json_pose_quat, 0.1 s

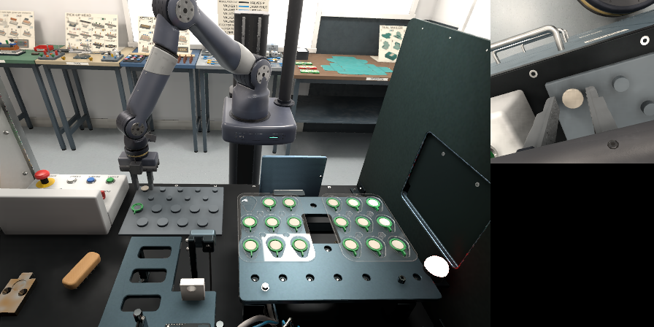R 365 -355 29, 0 0 -100, -1 100 0, 35. Base. Camera 1140 -66 646, -83 4 -56, 3 100 4
{"arm": {"position": [0.365, -0.355, 0.029], "rotation": [0.000, 0.005, -1.000, -0.001], "gripper": 0.035}, "base": [0.000, 0.000, 0.000]}

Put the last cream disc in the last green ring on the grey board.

{"arm": {"position": [0.365, -0.355, 0.028], "rotation": [-0.004, 0.005, -1.000, -0.001], "gripper": 0.022}}
